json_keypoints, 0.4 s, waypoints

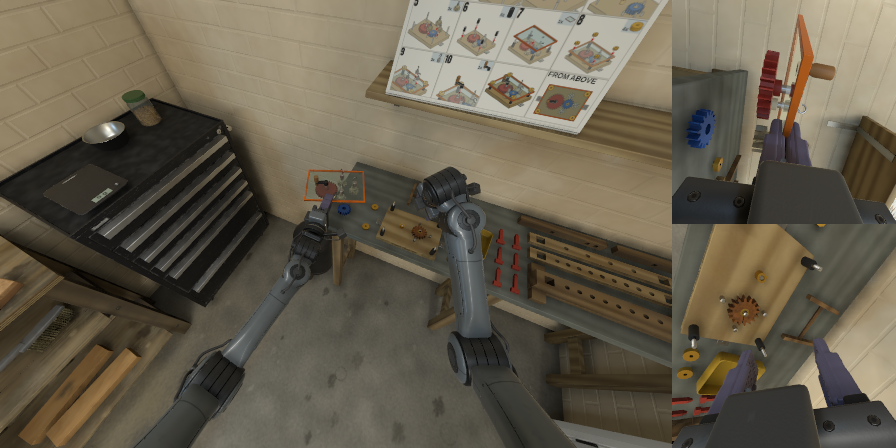R 658 -278 169, 44 -21 -87, 88 31 37, 62. L 734 23 113, 95 -30 0, 0 0 100, 6. Base. Head 0 56. Camera 231 0 707, 56 0 -83, 0 -100 0
{"right": {"points": [605.3, -252.0, 273.4, 622.1, -290.4, 153.7, 694.0, -264.7, 183.7]}, "left": {"points": [619.8, 59.5, 113.2, 734.2, 23.1, 125.6, 734.1, 23.1, 99.9]}, "base": [0.0, 0.0, 0.000], "head": [-0.002, 0.978]}

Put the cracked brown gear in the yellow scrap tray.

{"right": {"points": [648.5, -294.8, 218.6, 616.5, -314.3, 97.5, 691.7, -281.7, 100.1]}, "left": {"points": [620.8, 59.9, 113.5, 735.1, 23.5, 124.7, 735.3, 23.4, 104.7]}}
